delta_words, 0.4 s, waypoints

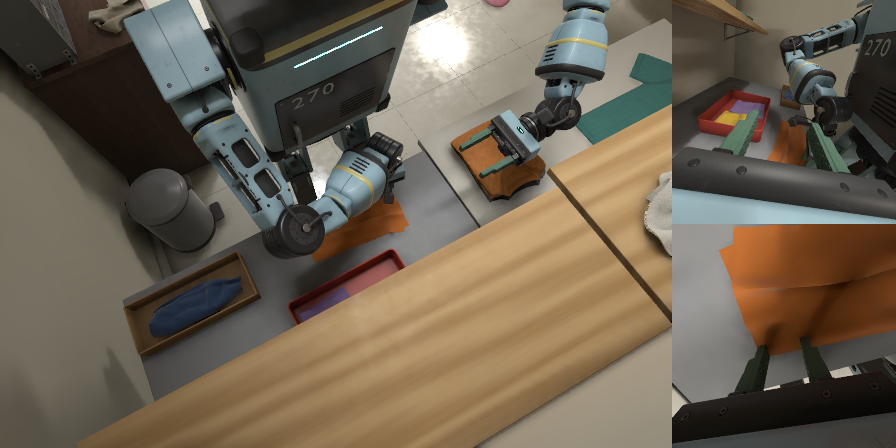R 62 1030 506, 0 100 -1, -93 0 -36, 41. L 256 797 464, -88 9 -46, -47 -1 88, 65. Base. Camera 1045, -5 93 37, 100 6 0

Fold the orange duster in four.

R left 2 down 2 near 1 tipaway 0 close 9 L right 0 B500500500
